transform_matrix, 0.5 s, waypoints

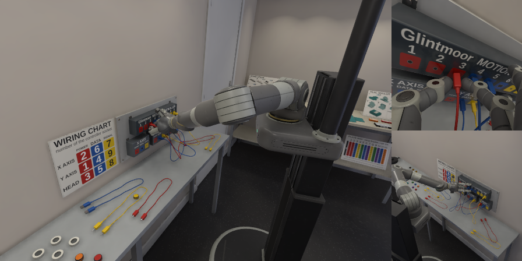R 698 -79 1061, 79 -47 -39, -30 -86 42, 14, tips 0 -20 175, 30 95 176, 0 17 178, -30 95 176. Base. Camera 250 907 1523, 19 -89 -41, -97 -23 6
matrix: 0.535 -0.302 0.789 0.698 0.212 -0.856 -0.471 -0.079 0.818 0.419 -0.394 1.061; gripper: 0.014; thumb: 0.000 -0.020 0.175; index: 0.030 0.095 0.176; middle: 0.000 0.017 0.178; ring: -0.030 0.095 0.176
base: 0.000 0.000 0.000

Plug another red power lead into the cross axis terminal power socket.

matrix: 0.567 -0.302 0.766 0.651 0.194 -0.855 -0.480 -0.059 0.801 0.421 -0.426 1.081; gripper: 0.018; thumb: 0.000 -0.022 0.176; index: 0.030 0.113 0.167; middle: 0.000 0.020 0.178; ring: -0.030 0.115 0.165
